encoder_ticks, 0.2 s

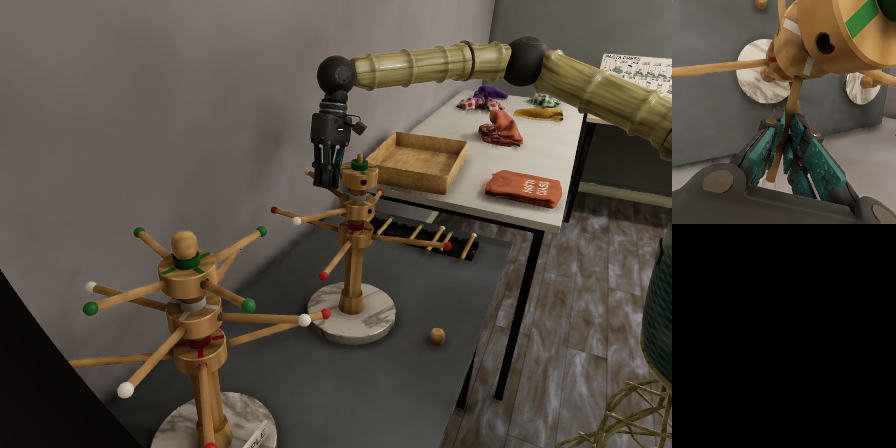R joints 104 22 78 76 -62 -77 -114, 861 36 327, -7 28 -96, 28 92 25, 10. Torso joints 619. Camera 330 903 756, 44 -76 -47, -86 -51 2
3236,2301,2936,2912,1342,1174,751,10,619

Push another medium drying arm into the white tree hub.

3180,2386,3001,2986,1362,1313,677,0,619
